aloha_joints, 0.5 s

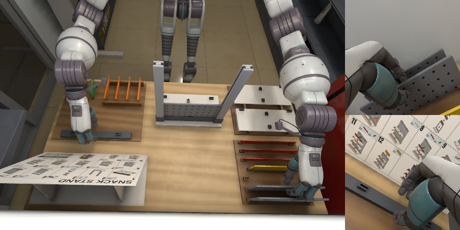R joints 41 35 -19 86 33 -70 13, 791 -377 920, 0 0 -100, 100 1 0, 38, tips 21 29 153, 30 87 155, 6 87 155. L joints 62 29 -36 55 34 -39 12, 993 364 963, 32 0 -95, -95 1 -32, 15, tips 22 -40 153, 30 -76 155, 5 -76 154. Torso joints 557. Base. Camera 1081 -80 1639, -46 3 -89, -1 100 4
[1.078, 0.502, -0.623, 0.957, 0.597, -0.684, 0.217, 0.13, 0.022, -0.040, 0.153, 0.030, -0.076, 0.155, 0.005, -0.076, 0.154, 0.710, 0.607, -0.326, 1.494, 0.572, -1.217, 0.225, 0.32, 0.021, 0.029, 0.153, 0.030, 0.087, 0.155, 0.006, 0.087, 0.155, 0.557, 0.000, 0.000, 0.000]

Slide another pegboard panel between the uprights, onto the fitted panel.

[1.078, 0.502, -0.623, 0.957, 0.596, -0.684, 0.218, 0.00, 0.021, -0.049, 0.154, 0.030, -0.066, 0.155, 0.005, -0.068, 0.154, 0.709, 0.607, -0.326, 1.495, 0.572, -1.217, 0.225, 0.32, 0.022, 0.029, 0.153, 0.029, 0.087, 0.155, 0.006, 0.087, 0.155, 0.557, 0.000, 0.000, 0.000]
